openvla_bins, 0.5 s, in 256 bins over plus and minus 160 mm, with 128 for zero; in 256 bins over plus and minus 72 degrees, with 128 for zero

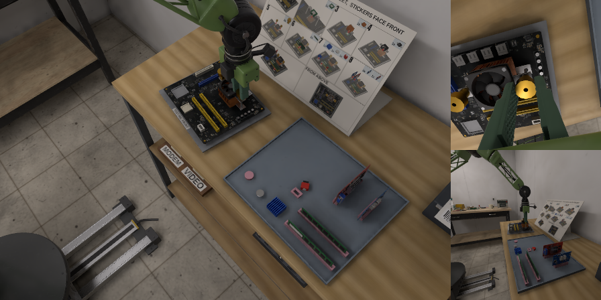R 42 -151 994, 8 53 84, 54 69 -48, 24. Base. Camera 850, -8 -53 -84

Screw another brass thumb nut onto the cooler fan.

127 128 126 128 128 128 96 128 128 128
